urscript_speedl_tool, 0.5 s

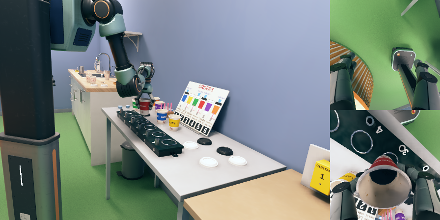R -103 316 1305, 0 100 0, -92 0 39, 53, tips 0 -39 145, 12 32 146, -12 32 146. L -780 233 1433, 0 100 0, 98 0 -19, 126, tips 0 75 145, 12 -74 147, -12 -74 147. Base. Camera 459, 2 24 97, 100 -7 0

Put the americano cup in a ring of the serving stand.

speedl(in_tool([-0.002, 0.004, 0.000, 0.00, 0.00, 0.00]), a=5) # right
rq_move(178) # right
set_thumb([0.000, 0.000, 0.000]) # right
set_index([0.000, 0.000, 0.000]) # right
set_middle([0.000, 0.000, 0.000]) # right
speedl(in_tool([0.003, -0.004, 0.003, 0.00, 0.00, 0.00]), a=5) # left
rq_move(0) # left
set_thumb([0.000, 0.000, 0.000]) # left
set_index([0.000, 0.000, 0.000]) # left
set_middle([0.000, 0.000, 0.000]) # left
set_base([-0.022, -0.020, 0.001])
